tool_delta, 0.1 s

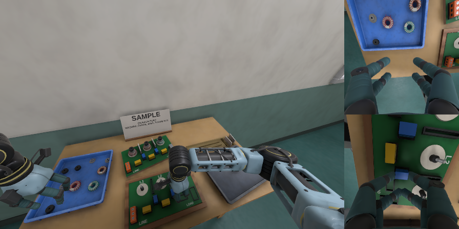R 22 548 210, 0 100 0, -42 0 91, 19, tips 19 -17 130, 19 18 131, -19 5 126, -19 -5 126. L -372 412 141, 0 100 0, 98 0 19, 44, tips 19 30 131, 19 -30 131, -19 -30 131, -19 31 131. Base. Camera 588, 0 58 81, 100 0 0

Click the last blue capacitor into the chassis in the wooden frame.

R500500504500500500485t500528485i500458470m500472480r500527479 L500500500500500500501t500500500i500501500m500501500r500500500 B500500500
